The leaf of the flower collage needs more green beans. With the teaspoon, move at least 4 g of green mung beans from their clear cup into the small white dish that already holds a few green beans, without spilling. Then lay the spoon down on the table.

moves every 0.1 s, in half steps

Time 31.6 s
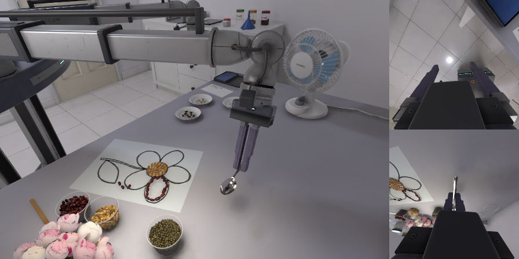C535 R519590337481593470585500447006e507532364 L494594536500600500505500400080e470532532

hold
hold
hold
hold
R500498500
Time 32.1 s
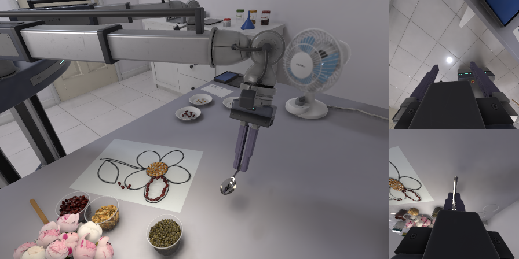C535 R519590337481593470585500447006e507532364 L494594536500600500505500400080e470532532

R500502500505500497500
R498506501510498493500
R496512501520498487500
R496516501531498481500
R493516497538496477500
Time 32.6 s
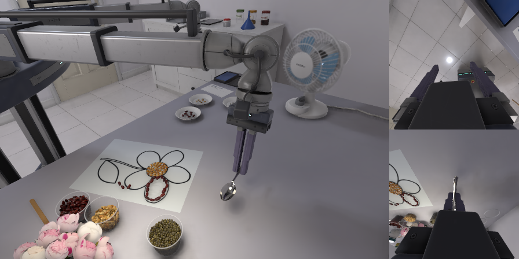C535 R519593337489598482585500448006e502532358 L494594536500600500505500400080e470532532

R493508497542496476500
R491500494544496475500
R492490491544496475500
R489482488545496474500
R487472485544496475500
